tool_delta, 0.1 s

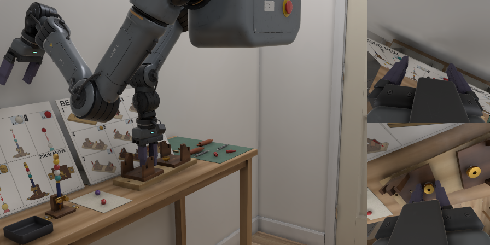R -127 415 1389, 0 100 1, 71 0 70, 31. L -506 120 1300, -51 85 13, 38 8 92, 94. Base. Camera 464, 0 20 98, 100 2 0

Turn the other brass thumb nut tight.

R500500500500500500469 L500500500 B500500500
